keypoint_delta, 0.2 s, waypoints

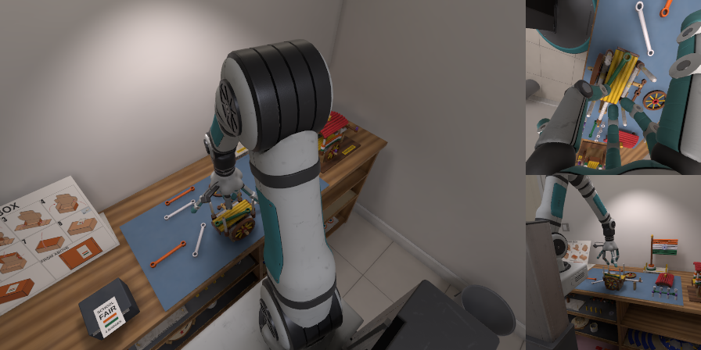R -109 684 504, 0 100 -1, -11 1 99, 24, tips 0 -20 147, 113 -36 129, 11 16 147, -12 15 147, -111 -36 131. Base. Camera 887, 0 74 67, 100 0 0

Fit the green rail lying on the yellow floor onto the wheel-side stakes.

R519516514509499507491499494t500501500i500500500m500500500r500500500l498499498 B500500500
